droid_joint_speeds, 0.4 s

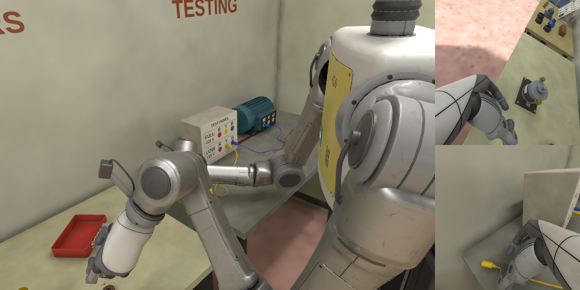R joints 12 13 -12 89 -32 -80 123, 643 -400 40, 60 -4 -80, -7 -100 0, 8, tips 17 33 122, 18 69 124, 7 47 80, -11 44 71. L joints 14 2 -23 133 -20 -115 133, 542 186 225, 72 -39 -57, 1 -82 58, 9, tips 17 -33 122, 18 -69 123, 7 -47 80, -11 -44 71. Torso joints 693. Base. Camera 216 548 649, 20 -87 -45, -98 -20 -4

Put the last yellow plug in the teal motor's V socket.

[0.11, 0.00, 0.01, -0.19, 0.03, 0.09, 0.02, 0.92, 0.000, 0.000, 0.000, 0.000, 0.000, 0.000, 0.000, 0.000, 0.000, 0.000, 0.000, 0.000, 0.00, 0.00, 0.00, 0.00, 0.00, 0.00, 0.00, 0.91, 0.000, 0.000, 0.000, 0.000, 0.000, 0.000, 0.000, 0.000, 0.000, 0.000, 0.000, 0.000, 0.000, 0.000, 0.000, 0.000]
